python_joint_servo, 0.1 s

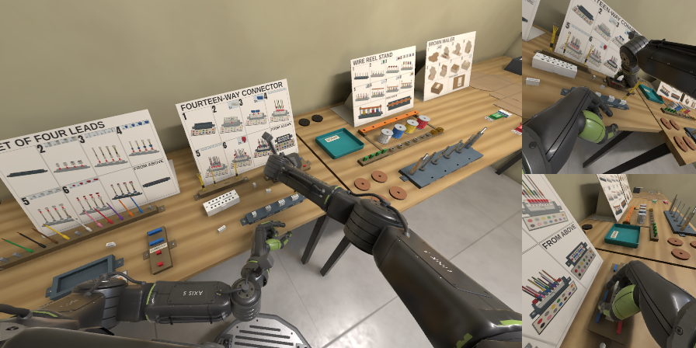R joints 58 -2 -76 46 6 -65 134, 680 -16 830, 49 30 -82, 53 -85 0, 17, tips 15 24 124, 15 69 126, 6 43 74, -10 40 66, -21 39 60. L joints 20 26 -83 112 -49 -70 162, 386 -32 858, 57 -73 -37, -79 -62 1, 7, tips 15 -31 124, 15 -63 125, 7 -44 74, -10 -40 66, -22 -39 59. Torso joints 461. Base. Head 6 49. Camera 101 9 1427, 65 7 -75, 10 -99 0
right.servo_j([1.013, -0.031, -1.328, 0.796, 0.109, -1.138, 2.345])
right.gripper.move(0.017)
right.move_thumb(0.015, 0.024, 0.124)
right.move_index(0.015, 0.069, 0.126)
right.move_middle(0.006, 0.043, 0.074)
right.move_ring(-0.010, 0.040, 0.066)
right.move_little(-0.021, 0.039, 0.060)
left.servo_j([0.348, 0.449, -1.450, 1.953, -0.857, -1.228, 2.819])
left.gripper.move(0.007)
left.move_thumb(0.015, -0.031, 0.124)
left.move_index(0.015, -0.063, 0.125)
left.move_middle(0.007, -0.044, 0.074)
left.move_ring(-0.010, -0.040, 0.066)
left.move_little(-0.022, -0.039, 0.059)
torso.move(0.461)
base.move(0.000, 0.000, 0.000)
head.move(0.104, 0.850)

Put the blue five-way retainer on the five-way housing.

right.servo_j([1.011, -0.032, -1.332, 0.793, 0.110, -1.135, 2.347])
left.move_little(-0.021, -0.040, 0.059)
